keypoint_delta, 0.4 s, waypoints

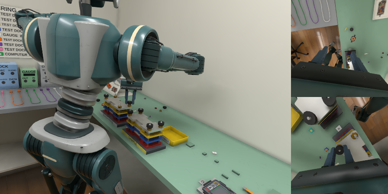R -50 324 950, -1 100 0, -99 -1 -17, 25. L -351 141 1158, 0 100 1, 96 0 28, 72. Base. Camera 1269, 3 29 96, 99 -11 0

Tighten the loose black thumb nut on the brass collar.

R500500501472500480531500521 L500500500500500502501501499 B500500500
